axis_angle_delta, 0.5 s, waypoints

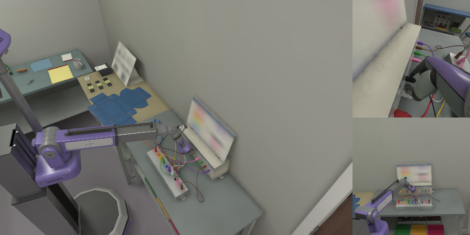R 851 -100 74, 42 21 -88, 13 -98 -17, 5, tips 14 34 121, 15 74 123, 7 34 80, -8 29 73, -17 31 64. Base. Camera 467 -1046 1392, 21 68 -70, 95 -32 -3

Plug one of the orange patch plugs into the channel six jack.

position: -4.4 2.6 4.3; rotation: 0.13 0.24 0.96 7.5; gripper: 1.1; thumb: 0.1 -0.6 0.2; index: -0.1 -0.5 0.0; middle: 0.0 0.2 0.7; ring: 0.0 0.2 0.5; little: 0.0 0.1 0.5
base: 0.0 0.0 0.0
